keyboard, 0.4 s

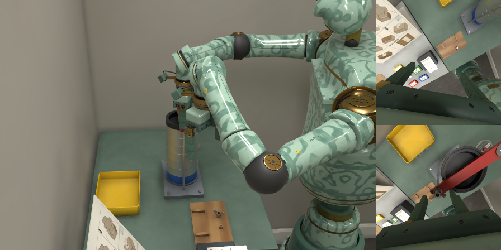R -2 740 1257, 0 100 0, 30 0 95, 54. L 50 666 1004, 0 100 0, 65 0 76, 110. Base. Camera 1043, 0 52 86, 100 -1 0

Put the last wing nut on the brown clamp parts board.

R> a2 w1
